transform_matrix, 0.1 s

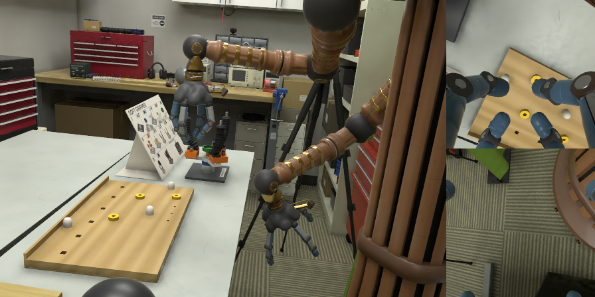R 360 17 620, 5 -52 -85, -13 85 -52, 195, tips 0 -110 179, 109 0 179, 0 109 179, -109 0 179. L 569 327 973, 1 0 -100, -79 -61 0, 46, tips 0 33 179, 33 0 179, 0 -33 179, -33 0 179. Base. Camera -601 907 1311, 82 -50 -28, -50 -86 7
right matrix: -0.990 -0.133 0.047 0.360 -0.138 0.845 -0.517 0.017 0.029 -0.518 -0.855 0.620; gripper: 0.195; thumb: 0.000 -0.110 0.179; index: 0.109 0.000 0.179; middle: 0.000 0.109 0.179; ring: -0.109 0.000 0.179
left matrix: 0.608 -0.794 0.006 0.569 -0.794 -0.608 0.000 0.327 0.004 -0.005 -1.000 0.973; gripper: 0.046; thumb: 0.000 0.033 0.179; index: 0.033 0.000 0.179; middle: 0.000 -0.033 0.179; ring: -0.033 0.000 0.179
base: 0.000 0.000 0.000

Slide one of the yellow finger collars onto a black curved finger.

right matrix: -0.990 -0.133 0.046 0.361 -0.138 0.844 -0.518 0.017 0.030 -0.520 -0.854 0.620
left matrix: 0.608 -0.794 0.005 0.554 -0.794 -0.608 0.000 0.354 0.003 -0.004 -1.000 0.929; thumb: 0.000 0.032 0.179
